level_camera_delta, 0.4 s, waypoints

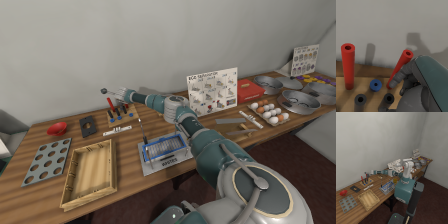R -325 538 598, -34 94 2, -2 -2 100, 22, tips 15 21 125, 15 72 125, 6 43 74, -10 40 66, -22 39 59. Base. Head -35 45. Camera 625, 0 71 70, 100 0 0

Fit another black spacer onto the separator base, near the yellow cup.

R500520501t500500500i500500500m500500500r500500500l500500500 B500500500
